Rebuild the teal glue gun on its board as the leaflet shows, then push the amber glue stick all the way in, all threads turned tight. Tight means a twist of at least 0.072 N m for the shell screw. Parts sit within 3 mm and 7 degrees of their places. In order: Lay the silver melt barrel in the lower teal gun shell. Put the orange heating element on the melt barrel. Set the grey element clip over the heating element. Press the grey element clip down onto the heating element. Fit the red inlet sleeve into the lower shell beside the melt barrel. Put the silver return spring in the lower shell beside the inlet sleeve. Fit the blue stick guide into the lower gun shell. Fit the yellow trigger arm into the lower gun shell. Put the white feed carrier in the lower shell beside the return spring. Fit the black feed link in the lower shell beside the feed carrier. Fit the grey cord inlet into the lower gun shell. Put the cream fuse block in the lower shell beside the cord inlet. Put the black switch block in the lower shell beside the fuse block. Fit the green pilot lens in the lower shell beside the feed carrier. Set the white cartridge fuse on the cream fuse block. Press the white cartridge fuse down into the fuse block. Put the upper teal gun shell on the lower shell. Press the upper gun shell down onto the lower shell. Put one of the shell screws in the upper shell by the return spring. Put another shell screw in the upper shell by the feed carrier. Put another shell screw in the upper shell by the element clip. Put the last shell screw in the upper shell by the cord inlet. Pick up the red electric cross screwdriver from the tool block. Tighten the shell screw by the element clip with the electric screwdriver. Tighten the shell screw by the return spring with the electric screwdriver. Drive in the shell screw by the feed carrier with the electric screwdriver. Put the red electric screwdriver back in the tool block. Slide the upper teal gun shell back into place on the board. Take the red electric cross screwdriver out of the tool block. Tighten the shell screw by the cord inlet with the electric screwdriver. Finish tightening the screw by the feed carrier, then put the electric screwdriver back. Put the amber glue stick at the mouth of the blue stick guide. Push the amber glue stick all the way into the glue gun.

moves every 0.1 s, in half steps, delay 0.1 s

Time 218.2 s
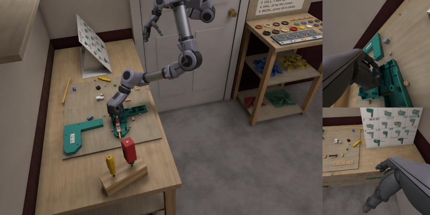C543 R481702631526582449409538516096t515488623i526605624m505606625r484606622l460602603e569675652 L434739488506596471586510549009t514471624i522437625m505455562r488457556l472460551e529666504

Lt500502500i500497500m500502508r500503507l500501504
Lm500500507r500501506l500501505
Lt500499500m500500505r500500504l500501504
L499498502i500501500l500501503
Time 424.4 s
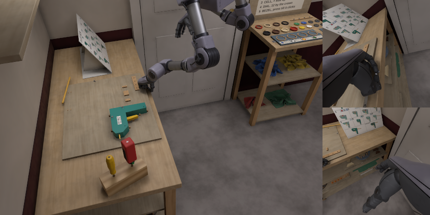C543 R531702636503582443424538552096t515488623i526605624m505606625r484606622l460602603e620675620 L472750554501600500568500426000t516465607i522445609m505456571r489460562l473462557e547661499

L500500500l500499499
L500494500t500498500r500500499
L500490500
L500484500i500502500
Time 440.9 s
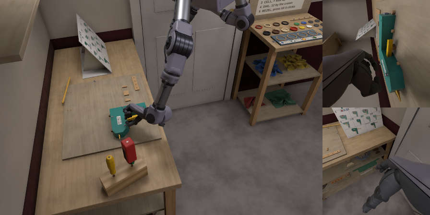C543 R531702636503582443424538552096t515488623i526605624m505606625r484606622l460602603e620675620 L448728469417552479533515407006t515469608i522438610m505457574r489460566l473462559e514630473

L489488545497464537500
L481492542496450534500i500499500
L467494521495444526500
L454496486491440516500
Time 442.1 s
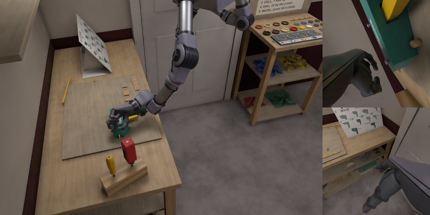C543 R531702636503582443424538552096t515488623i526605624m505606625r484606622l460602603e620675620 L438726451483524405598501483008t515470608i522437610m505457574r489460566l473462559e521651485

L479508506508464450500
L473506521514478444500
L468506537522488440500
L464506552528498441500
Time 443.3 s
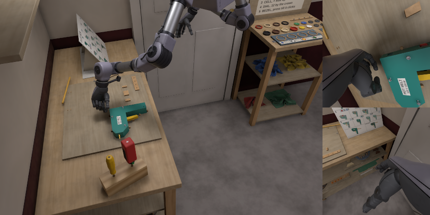C543 R531702636503582443424538552096t515488623i526605624m505606625r484606622l460602603e620675620 L421732492521561424554428457008t515470608i522437610m505457574r489460566l473462559e493654495

L515502625541522483500
L531502622541524481500
L539502616542528479500
L554502606541530475500
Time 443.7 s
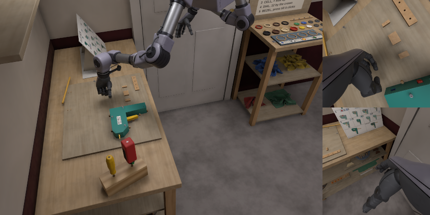C543 R531702636503582443424538552096t515488623i526605624m505606625r484606622l460602603e620675620 L423733520517580442535440428008t515470608i522437610m505457574r489460566l473462559e491656498

L563504598543534473500
L555508581545534476500
L543514567550534479500
L524524553551534490500
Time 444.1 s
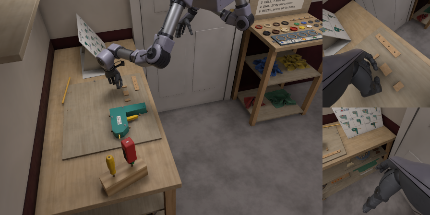C543 R531702636503582443424538552096t515488623i526605624m505606625r484606622l460602603e620675620 L435734542521591464505463407008t515470608i522437610m505457574r489460566l473462559e492659501

L510528538548528502500
L502520521530516505500
L501508504512506501500
hold
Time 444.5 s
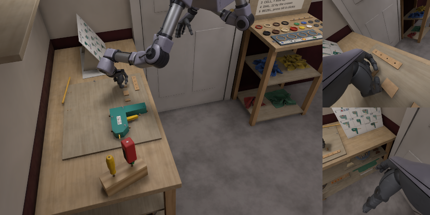C543 R531702636503582443424538552096t515488623i526605624m505606625r484606622l460602603e620675620 L437739552518598491484493402008t515470608i522437610m505457574r489460566l473462559e490660504

hold
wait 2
B502503497
B507512489
B514524478
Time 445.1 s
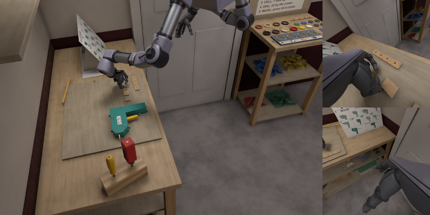C543 R531702636503582443424538552096t515488623i526605624m505606625r484606622l460602603e620675620 L437739552518598491483495402008t515470608i522437610m505457574r489460566l473462559e489660504

B522535467
B528544458
L494498501 B532548454
B533550453
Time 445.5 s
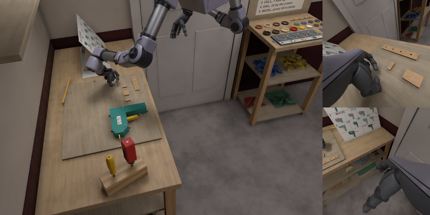C543 R520702634497582443429538559096t515488623i526605624m505606625r484606622l460602603e607675609 L419739559517598490474494404008t515470608i522437610m505457574r489460566l473462559e467660506

B532549453
B528544457
B523537464
B517526474
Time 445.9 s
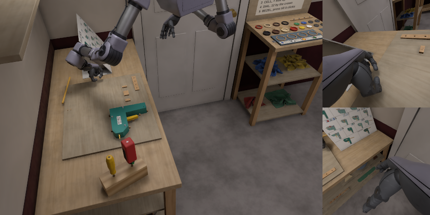C543 R503702632489582444438538568096t515488623i526605624m505606625r484606622l460602603e586675596 L392739572516598487461494408008t515470608i522437610m505457574r489460566l473462559e432660513

B509514486
hold
hold
hold
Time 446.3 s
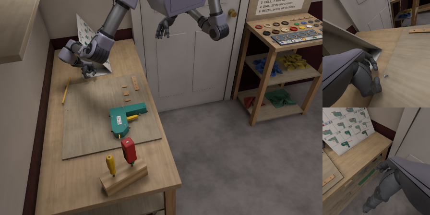C543 R497702632487582445441538571096t515488623i526605624m505606625r484606622l460602603e578675592 L383739578515598487457494410008t515470608i522437610m505457574r489460566l473462559e420660517

hold
hold
hold
L508508492500498500500
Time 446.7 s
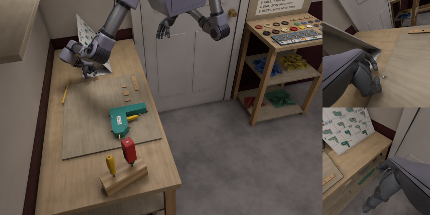C543 R497702632487582445441538571096t515488623i526605624m505606625r484606622l460602603e578675592 L384739577515598487457494410008t515470608i522437610m505457574r489460566l473462559e421660516

L514518486500496500500
L512530490
L504536498
L500528502
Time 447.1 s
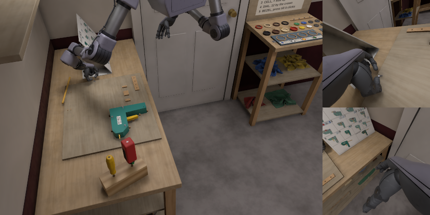C543 R497702632487582445441538571096t515488623i526605624m505606625r484606622l460602603e578675592 L386743575515598487458494409008t515470608i522437610m505457574r489460566l473462559e423661516

L500516500
L500508500
L500502500
Li500499500
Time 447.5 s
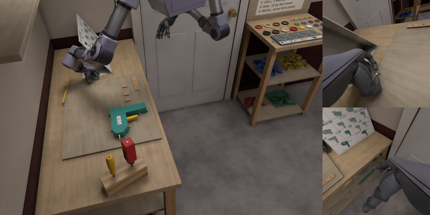C543 R497702632487582445441538571096t515488623i526605624m505606625r484606622l460602603e578675592 L386747576515598487458495409007t515470608i522438609m505457574r489460566l473462559e424663519

hold
Lt501498500i500501500
Lt501495500i500504500
Lt500495500
Li500505500
Lt500498500i500505500
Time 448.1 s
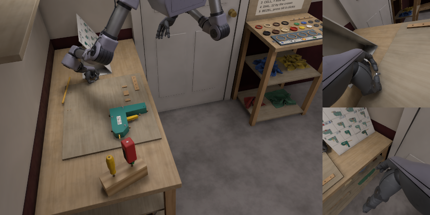C543 R497702632487582445441538571096t515488623i526605624m505606625r484606622l460602603e578675592 L386747576515598487458494409002t516466608i522441609m505457574r489460566l473462559e424663519

Lt500498500i500505500
Lt500497500i500505500
L500502500t500500499i500501499
Lt500499499m500500498r500500498l500500498
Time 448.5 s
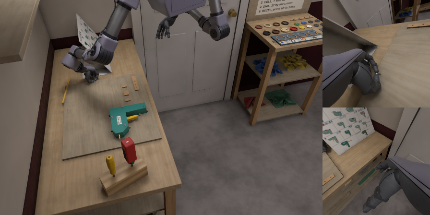C543 R497702632487582445441538571096t515488623i526605624m505606625r484606622l460602603e578675592 L386747576515598487458494409000t515464609i522445610m505457574r489460566l473462559e424663519

Lm500500497r500500497
Lt501497499i500502499m500500497r500500497l500500497
L502502500m500500497r500500497
hold
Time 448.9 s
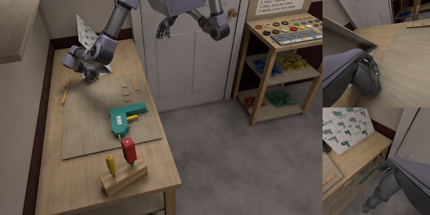C543 R497702632487582445441538571096t515488623i526605624m505606625r484606622l460602603e578675592 L386747576515598487458494409000t515464608i522445609m505457571r489460563l473462557e424663519

Lt500498500m500500498r500499498l500499499
hold
L500502498
hold
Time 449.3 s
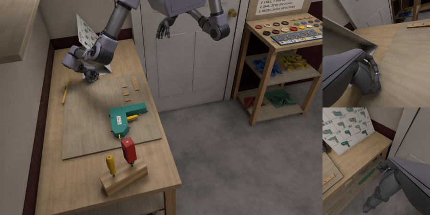C543 R497702632487582445441538571096t515488623i526605624m505606625r484606622l460602603e578675592 L386747576515598487458494409000t515464608i522445609m505457568r488459560l473462555e424664519

hold
L502496500
L502490500
L500486500
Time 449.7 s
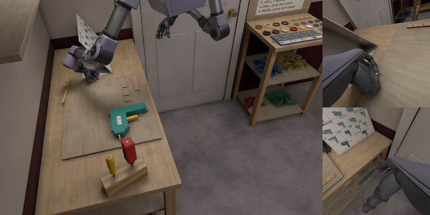C543 R497702632487582445441538571096t515488623i526605624m505606625r484606622l460602603e578675592 L386747576515598487458494409000t515464608i522445609m505457568r488459560l473462555e424663518

L500484500
L500482500
L500482500
hold
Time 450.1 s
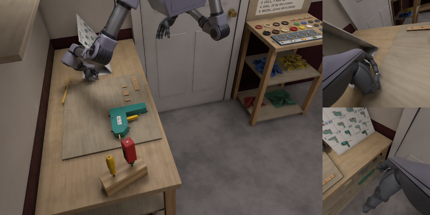C543 R497702632487582445441538571096t515488623i526605624m505606625r484606622l460602603e578675592 L386744575515598487458494409000t515464608i522445609m505457568r488459560l473462555e423661516

hold
hold
L500480500
L500460500
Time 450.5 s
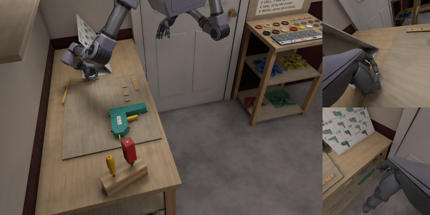C543 R497702632487582445441538571096t515488623i526605624m505606625r484606622l460602603e578675592 L386742576515598487458494409000t515464608i522445609m505457568r488459560l473462555e423661515

L498452498
L500458498
L500476500
hold
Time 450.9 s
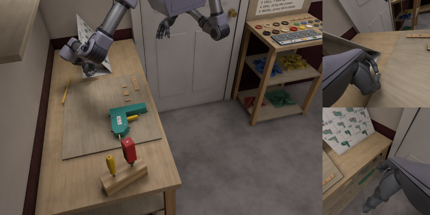C543 R497702632487582445441538571096t515488623i526605624m505606625r484606622l460602603e578675592 L386733575515598487458494409000t515464608i522445609m505457568r488459560l473462555e419654509

hold
L502500500
hold
hold
B495499505
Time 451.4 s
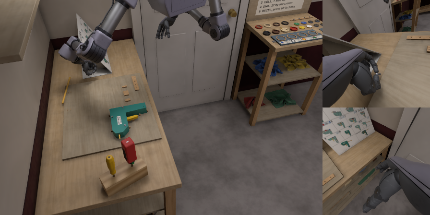C543 R497702632487582445441538571096t515488623i526605624m505606625r484606622l460602603e578675592 L386732576515598487458494409000t515464608i522445609m505457568r488459560l473462555e419653508

B486496515
L502502496 B476493526
B467490536
B459487546
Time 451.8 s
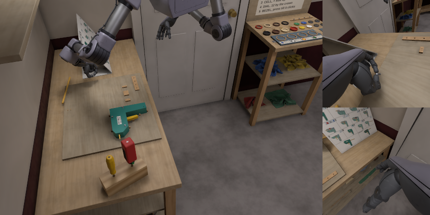C543 R499702628489582444438538569096t515488623i526605624m505606625r484606622l460602603e582675591 L390732567516598488462494408000t515464608i522445609m505457568r488459560l473462555e426653501

B452484554
B445481560
B441480564
B438479569
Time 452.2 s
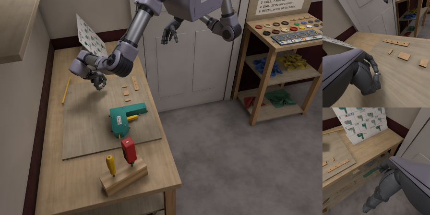C543 R509702612498582443428539558096t515488623i526605624m505606625r484606622l460602603e597675589 L411732535518598490477495403000t515464608i522445609m505457568r488459560l473462555e457653476

B436478572
B436478572
B437478571
Lt501498499i500502500 B439479568
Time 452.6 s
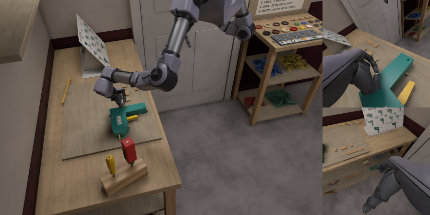C543 R527702594510582444418539542096t515488623i526605624m505606625r484606622l460602603e617675590 L447732498519598494498495400000t515464608i522445609m505457568r488459560l473462555e504653450

B443481563
B449483556
B455485550
B463488541
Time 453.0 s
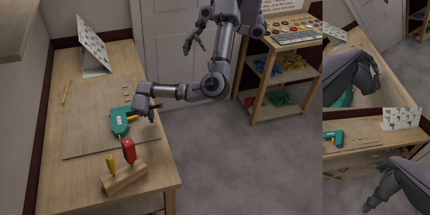C543 R545702582521582447411538525096t515488623i526605624m505606625r484606622l460602603e635675594 L486732472520598498517495402000t515464608i522445610m505457568r488459560l473462555e551653435

B473492530
B482495521
B491498510
hold
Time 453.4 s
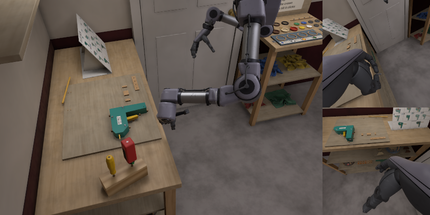C543 R556702577526582449409539516096t515488623i526605624m505606625r484606622l460602603e644675598 L508732462520598500527495404000t516464608i522445610m505457568r488459560l473462555e576653432

hold
hold
hold
L484484518500502516500
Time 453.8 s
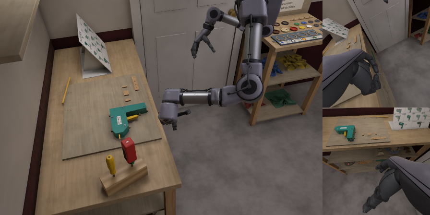C543 R556702576526582449409538516096t515488623i526605624m505606625r484606622l460602603e644675598 L508732461520598500527494404000t516464608i522445610m505457568r488459560l473462555e577653431

L466470539501506533500
L454474556502508547500
L447484565501508554500
L444490568503508558500
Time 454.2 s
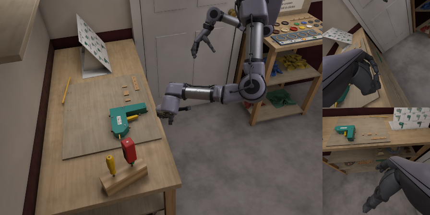C543 R556702576526582449409538516096t515488623i526605624m505606625r484606622l460602603e644675598 L501728468499600500524500403000t516464608i522445610m505457568r488459560l473462555e579652430

L440496570502510559500
L441502568502510559500
L443504569501508559500
L444508565501508557500
